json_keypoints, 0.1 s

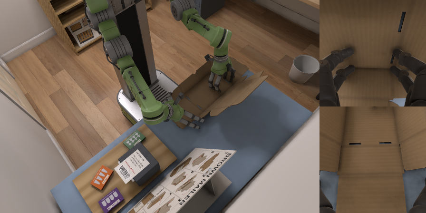R 526 -147 19, 0 67 -74, 100 1 0, 126, tips 19 -101 127, 18 102 129, -18 101 129, -18 -103 129. L 549 80 21, 22 -2 -98, -1 100 -2, 69, tips 18 43 146, 18 -43 146, -18 -43 147, -18 43 147. Base. Camera 903 -532 939, -44 29 -85, 67 74 -9
{"right": {"points": [526.7, -227.4, 107.5, 453.2, -147.3, 18.5, 599.3, -146.0, 19.0], "thumb": [18.8, -100.8, 127.5], "index": [18.4, 102.0, 128.9], "middle": [-18.4, 101.2, 129.3], "ring": [-18.4, -102.6, 128.6]}, "left": {"points": [522.9, 82.7, 138.1, 549.2, 125.1, 20.1, 549.6, 35.6, 22.0], "thumb": [18.4, 42.9, 146.5], "index": [18.4, -42.5, 146.3], "middle": [-18.4, -42.9, 146.8], "ring": [-18.4, 42.9, 146.6]}, "base": [0.0, 0.0, 0.000]}

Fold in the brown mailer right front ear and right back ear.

{"right": {"points": [528.7, -215.0, 103.7, 455.2, -131.0, 18.4, 601.2, -129.7, 18.8], "thumb": [18.8, -92.7, 134.5], "index": [18.4, 93.0, 134.9], "middle": [-18.4, 91.2, 135.3], "ring": [-18.4, -92.6, 134.6]}, "left": {"points": [520.7, 80.9, 123.7, 547.2, 132.1, 6.8, 547.4, 30.4, 6.5], "thumb": [17.3, 43.9, 146.5], "index": [18.4, -53.6, 148.4], "middle": [-18.4, -43.2, 146.8], "ring": [-18.4, 43.3, 146.6]}, "base": [0.2, 0.0, 0.000]}
